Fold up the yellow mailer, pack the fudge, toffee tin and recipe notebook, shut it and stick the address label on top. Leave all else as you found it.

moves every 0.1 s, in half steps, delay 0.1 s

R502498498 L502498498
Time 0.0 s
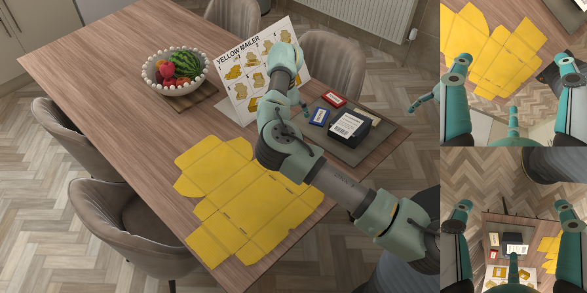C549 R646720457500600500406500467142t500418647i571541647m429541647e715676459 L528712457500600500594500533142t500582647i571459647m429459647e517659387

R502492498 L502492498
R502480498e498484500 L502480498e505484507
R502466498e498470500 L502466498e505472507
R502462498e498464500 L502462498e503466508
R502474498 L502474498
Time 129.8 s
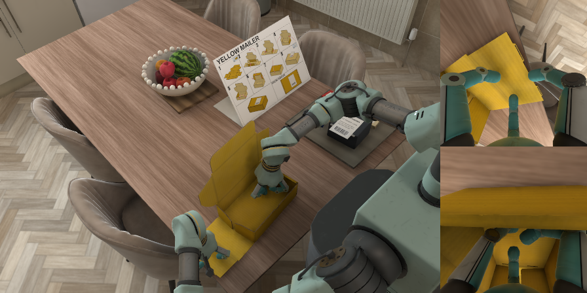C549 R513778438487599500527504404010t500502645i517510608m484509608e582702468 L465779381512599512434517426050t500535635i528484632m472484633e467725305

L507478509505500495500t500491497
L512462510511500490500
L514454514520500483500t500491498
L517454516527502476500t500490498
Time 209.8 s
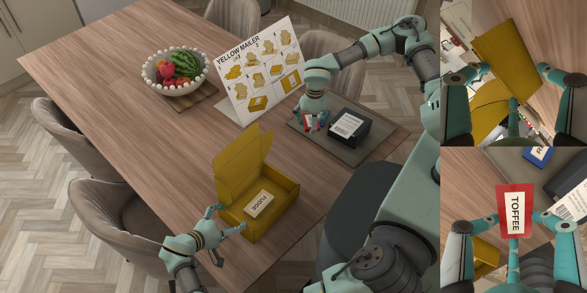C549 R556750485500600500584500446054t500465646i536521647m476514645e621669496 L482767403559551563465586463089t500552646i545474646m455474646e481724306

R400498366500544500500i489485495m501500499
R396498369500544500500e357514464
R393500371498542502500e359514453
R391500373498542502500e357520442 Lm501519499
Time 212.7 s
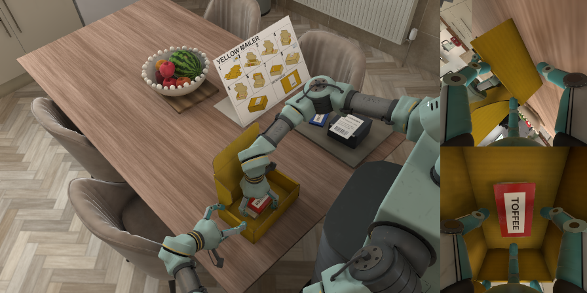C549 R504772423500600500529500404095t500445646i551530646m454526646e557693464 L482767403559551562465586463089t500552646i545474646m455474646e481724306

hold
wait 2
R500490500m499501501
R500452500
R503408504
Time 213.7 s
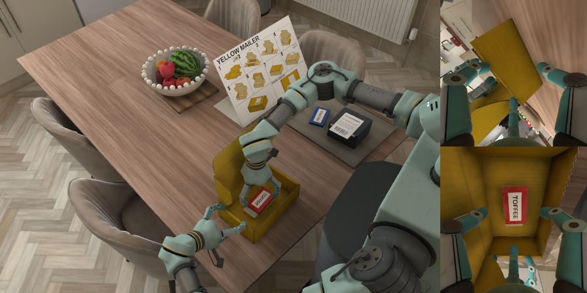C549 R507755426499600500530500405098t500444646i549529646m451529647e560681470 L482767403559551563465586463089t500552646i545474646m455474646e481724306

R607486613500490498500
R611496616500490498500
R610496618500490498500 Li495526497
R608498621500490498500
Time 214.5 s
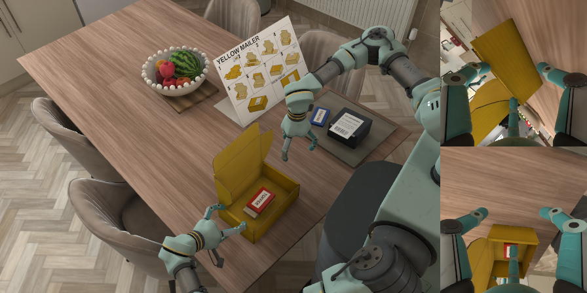C549 R542750467500600500541500409098t500444646i550528646m451529647e604674494 L482767403559551563465586463088t500552646i545474646m455474646e481724306

R581500639502490498500e601488508
R577500640502490498500e585488503
R575500640502488500500
R575504640500488500500 Lm502520499
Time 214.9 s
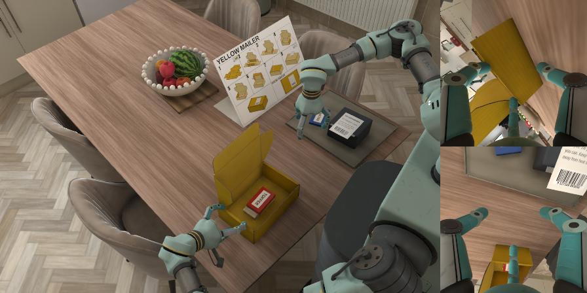C549 R556750491500600500546500411098t500444646i550528646m451529647e623672497 L482766403559551562465586463088t500552646i545474647m455474646e481724306

R574510638500490500500
R571526629502490500500
R551568595 Li496525497
R529602556
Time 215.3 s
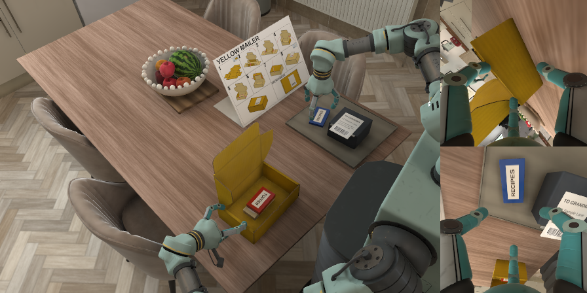C549 R569752515500600499552499414098t500444646i550528646m451529647e633673496 L482766403559551562465586463088t500552646i545474647m455474647e481724306

R512590522
Lm503520499
R498512498
hold
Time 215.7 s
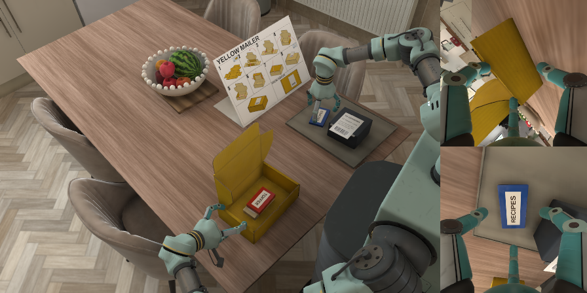C549 R573766523500600500553500415098t500443646i550528646m451529647e632680496 L482766403559551563465586463088t500552646i545474646m455474647e481724306

hold
R496528499500498500500t500504500i496498500m503498500
R494552499500496500500t500505500i495497500m504498500
R493560497m504498500
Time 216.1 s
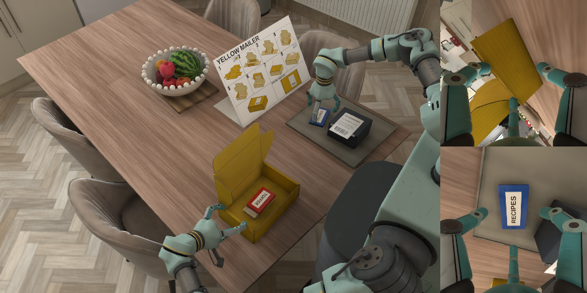C549 R573768523500600500553500415097t500444646i549528646m451529647e632681496 L482766403559551563465586463088t500552646i545474646m455474647e481724306

R496544499i495497500m504498500
R498522498t500502500i495497500m504498500 Lm502520499
Rt500504500m504497500
R500500498t500505500i496498500m504497500
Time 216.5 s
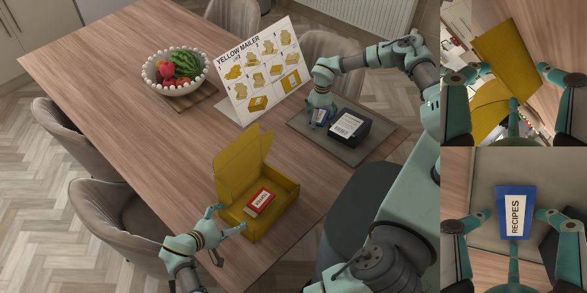C549 R572776523500600500555500416085t500448646i543525646m456526647e629686496 L482766403559551563465586463088t500552646i545474646m455474647e481724306

Rt500505500i496498500m504497500
Rt500505500i496498500m504497500
Rt500505500i496498500m504498500
Rt500505500i496497500m504498500
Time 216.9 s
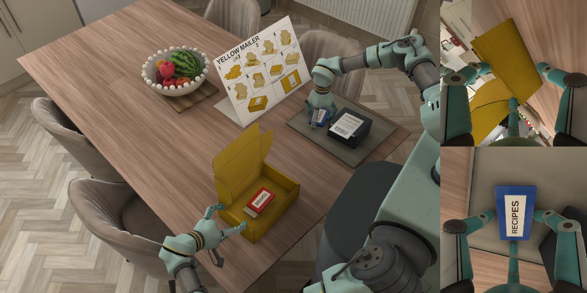C549 R572777523500600500555500416076t500454646i539523646m459524647e629686496 L482766403559551563465586463088t500552646i545474646m455474647e481724306

Rt500505500i496497500m505498500
Rt500505500i496497500m505498500 Lm502519498
Rt500499500i499500500m504497500
Rt500499500i501500500m504497500
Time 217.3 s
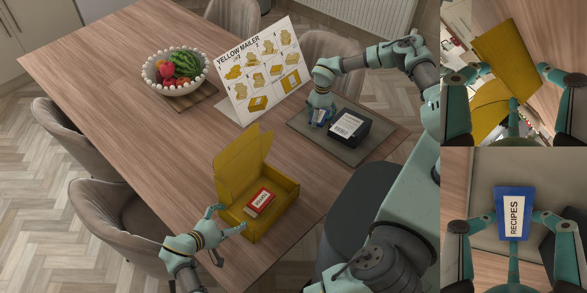C549 R572777523500600500555500416068t500459647i536521647m463522647e629686496 L482766403559551563465586463088t500552646i545474646m455474647e481724306

Rm505497500
hold
Rm505497500
Rt500502499i497498499m503498499
Rt500507499i491495499m508495498
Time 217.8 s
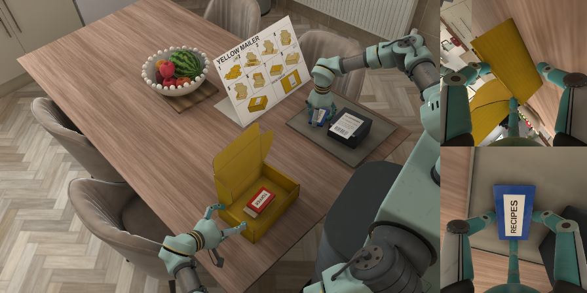C549 R572777522500600500555500416065t500458647i537521647m467519647e629686496 L482767403559551562465586463089t500552646i545474646m455474646e481724306

Rt500511498i486492497m512493496
Rt500512498i486492497m513492496 Li495525498
hold
Rm512493496 Lm502519499
Ri487491496
R498492498
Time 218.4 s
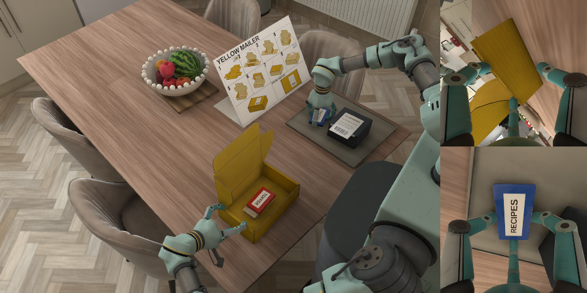C549 R572777523500600500555500416060t500461646i535521646m470518646e629686496 L482767403559551562465586463089t500552646i545474646m455474646e481724306

R498458498
R498420498e514452502
R497388496e519440503
R494382489
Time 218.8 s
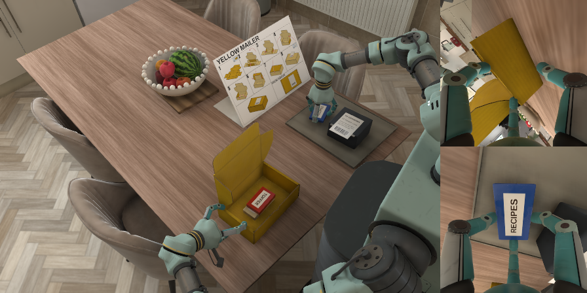C549 R572769523500600500555501416060t500461646i534520646m470517646e631683496 L482766403559551562465586463088t500552646i545474646m455474646e481724306

R477398457500502498500
R457420422500506498500
R438450386500508498500
R429474368498510498500
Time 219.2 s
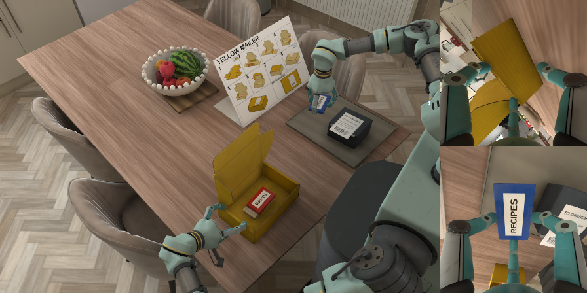C549 R568752514500600500553501415060t500461646i534520646m470517646e633673496 L482767403559551562465586463089t500552646i545474646m455474646e481724306

R425490358498510500500
R425496356500512500500
R423496356500510500500e411502498
R421496357500510500500e400498494
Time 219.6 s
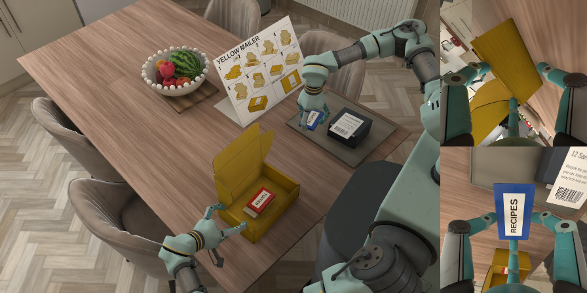C549 R555750490500600501547501412060t500461646i534520646m470517646e624672497 L482767403559551562465586463089t500552646i545474647m455474646e481724306

R417496359498510500500i488490497m511494497
R413498362498512500500 Li496525498
R406498367498512500500
R401500372498512500500
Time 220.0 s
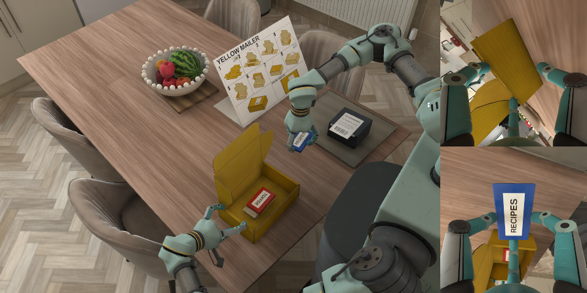C549 R541750466500600500542500409060t500461646i535520646m471518646e605673494 L482767403559551562465586463089t500552646i545474647m455474646e481724306

R396500377500510500500
R392500379500510500500
R390502382500510500500m509493497
R391504384500510500500
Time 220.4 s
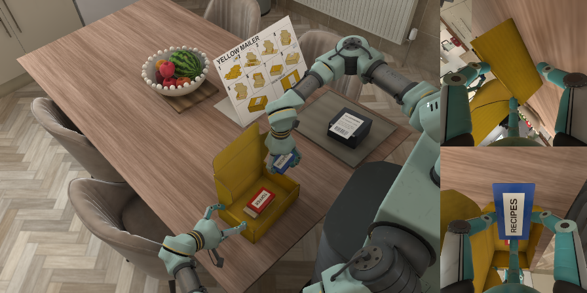C549 R523750444500600500536500407060t500461646i535520646m471518646e581675486 L482767403559551562465586463089t500552646i545474647m455474646e481724306

R398518391500510500500 Lm503520499
R410534403498510502500
R439568435 Li496525497
R468588467
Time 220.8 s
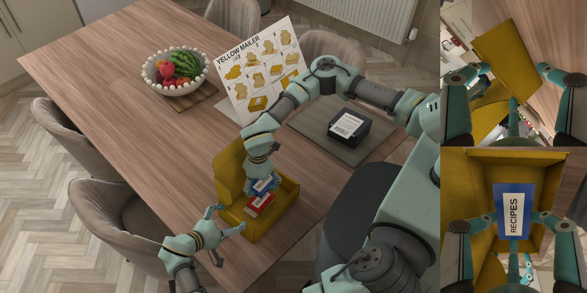C549 R506754425501600500530500405060t500460646i535520646m470517646e560680470 L482767403559551562465586463089t500552646i545474647m455474647e481724306

R491586491 Lm503520499
R498566500 Li496526497
R500536502
hold
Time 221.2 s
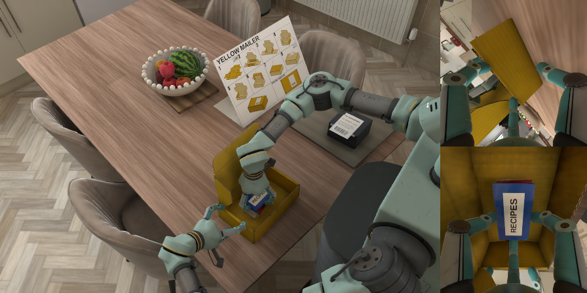C549 R503768423500600500529499404060t500460646i535520646m470517646e557690465 L482766403559551563465586463089t500552646i545474646m455474647e481724306

hold
R502500502
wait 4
R503500504 Li495526497
hold
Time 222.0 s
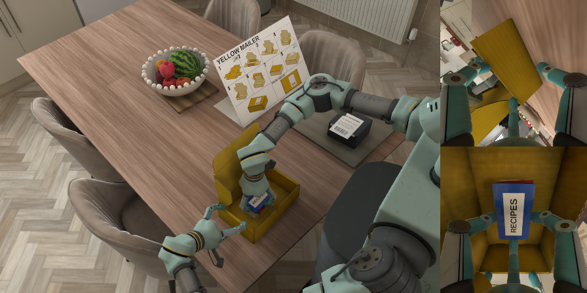C549 R503769423500600500529500404060t500460646i535520646m470517646e557691465 L482767403559551563465586463089t500552646i545474646m455474647e481724306

Lm502520499
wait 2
Rt500507498i492494498m505496498
Rt500501500i499499500m501499500
Rt500499500i501501500m499501500
Rt500498500i502501500m498501500
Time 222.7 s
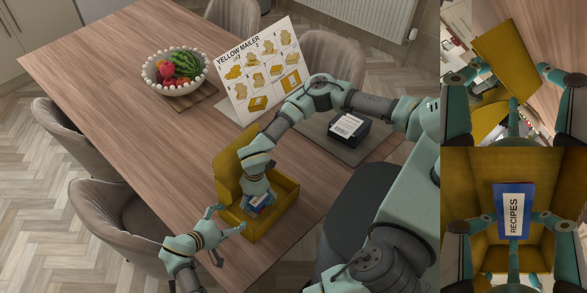C549 R504769423500600500529500404061t500460646i535520646m470517646e557691465 L482767403559551563465586463089t500552646i545474646m455474647e481724306

Rt500497500i503501500m497502500
Rt500494500i505503500m493504500
Rt500494500i506503500m491505500
Rt500496500i503502500
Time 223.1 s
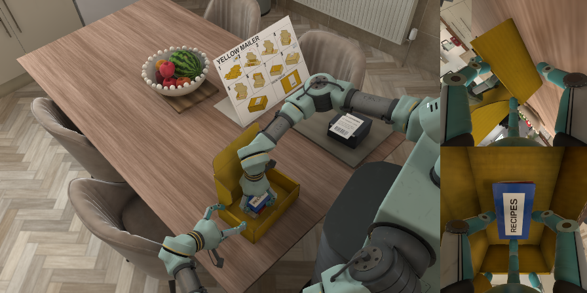C549 R504769423500600500529500404068t500456647i538522646m466519646e557691465 L482767403559551563465586463089t500552646i545474646m455474647e481724306

hold
hold
hold
hold
R502482502m499501501 Lm502520498
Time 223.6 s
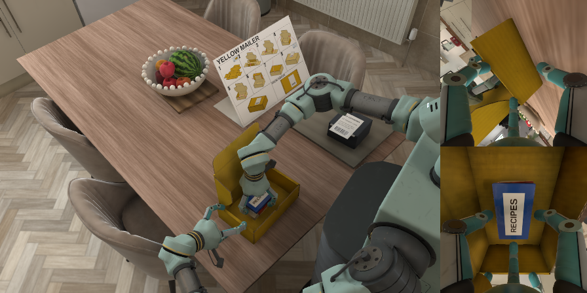C549 R504769423500600500529500404079t500452647i542524646m459523646e557691465 L482767403559551563465586463089t500552646i545474646m455474647e481724306

R505438505498500500500
R517396518491502506500
R541378540478506518500
R569382564464508528500
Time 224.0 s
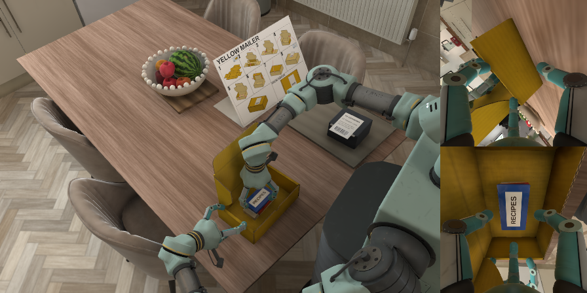C549 R505758425498600497529498404080t500452647i542524646m458524647e559686468 L482767403559551563465586464089t500552646i545474646m455474646e481724306

R588392583453510536500
R596398592445512539500
R594402597444512541500e734524585
R577402603444512543500
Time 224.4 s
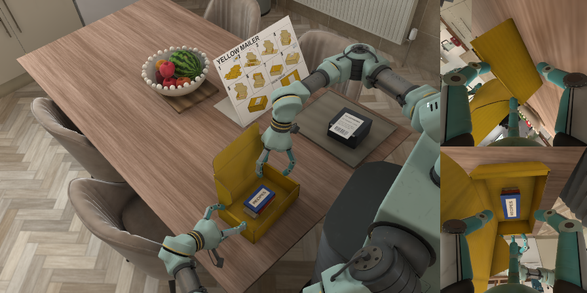C549 R519739438476593471525477406080t500452647i541524646m458524647e588684489 L482766403559551563465586463088t500552646i545474646m455474646e481724306

R542404613444512543500
R501412619446512541500
R458422620447512539500
R430444596455510533500 Li496525498m503519499
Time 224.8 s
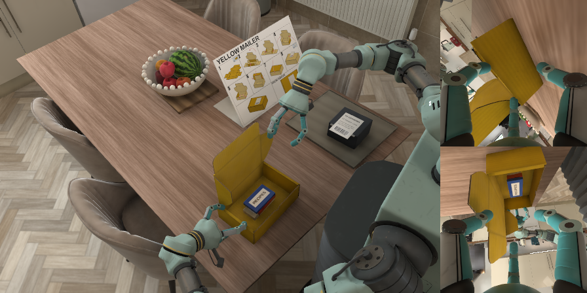C549 R525722457453570446527454416080t500452647i541524646m458524647e620688496 L482766403559551563465586463088t500552646i545474646m454474646e481724306

R414482544468506525500
R412516492480504515500
R420540454
R437542445496502503500
